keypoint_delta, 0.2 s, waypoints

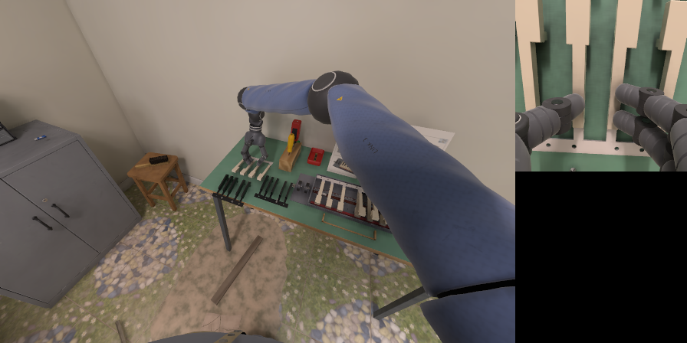R -23 669 787, -6 99 -14, -91 0 40, 30, tips 0 -28 177, 15 24 178, -15 24 178. Base. Camera 706, 0 69 73, 100 1 0

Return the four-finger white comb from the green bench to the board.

R500496500486500507514500495t500519494i500487496m500487496 B500500500
